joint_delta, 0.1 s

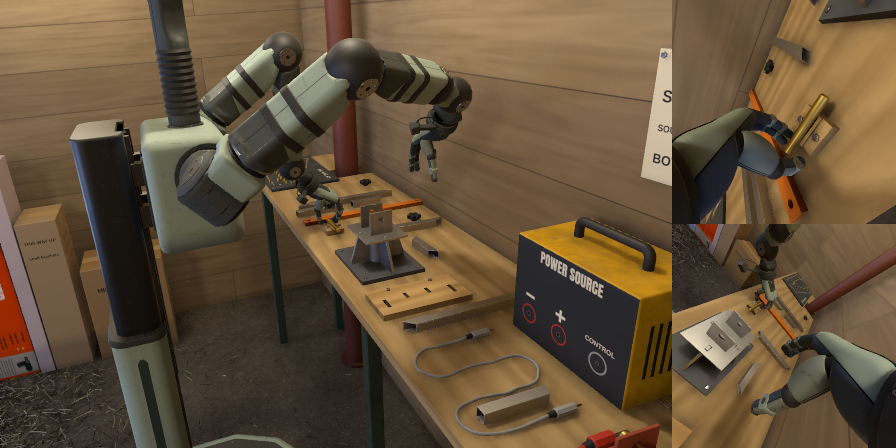R joints 133 20 36 80 4 -56 -81, 537 -71 231, 0 0 -100, 0 100 0, 77, tips 12 -5 104, 20 84 105, 5 84 105, -8 34 55. L joints 134 -7 -9 138 0 41 -1, 413 261 26, 0 21 -98, -100 0 0, 28, tips 13 -19 105, 20 -60 105, 5 -59 105, -8 -34 56. Torso joints 728. Base. Camera -7 -1084 572, 29 88 -37, 94 -33 -6

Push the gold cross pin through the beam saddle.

R500500500500500500500501t500499500i500500500m500500500r500500500 L500500500500500500500497t500495501i499502500m499502501r500500500 B500500500
